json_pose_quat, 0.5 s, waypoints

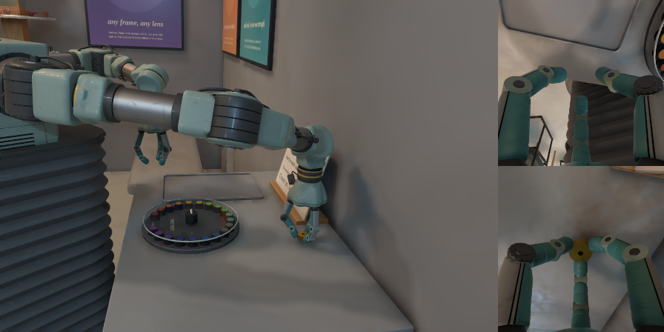R 521 -517 24, 0 0 -100, 54 -84 0, 21, tips 0 -19 145, 16 9 146, -17 9 145. L 422 -23 119, 0 0 -100, 9 -100 0, 39, tips 0 28 147, 24 -14 147, -24 -13 146. Base. Camera -204 -967 491, 71 63 -33, 68 -74 5
{"right": {"position": [0.521, -0.517, 0.024], "rotation": [0.000, 0.960, 0.281, -0.002], "gripper": 0.021, "thumb": [0.000, -0.019, 0.145], "index": [0.016, 0.009, 0.146], "middle": [-0.017, 0.009, 0.145]}, "left": {"position": [0.422, -0.023, 0.119], "rotation": [0.001, 0.999, 0.046, -0.001], "gripper": 0.039, "thumb": [0.000, 0.028, 0.147], "index": [0.024, -0.014, 0.147], "middle": [-0.024, -0.013, 0.146]}, "base": [0.000, 0.000, 0.000]}

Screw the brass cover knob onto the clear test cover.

{"right": {"position": [0.487, -0.465, 0.081], "rotation": [0.000, 0.908, 0.418, -0.001], "gripper": 0.006, "thumb": [0.000, -0.004, 0.138], "index": [-0.002, -0.002, 0.135], "middle": [0.003, -0.002, 0.134]}, "left": {"position": [0.421, -0.023, 0.119], "gripper": 0.040, "thumb": [0.000, 0.027, 0.147], "middle": [-0.024, -0.014, 0.147]}}
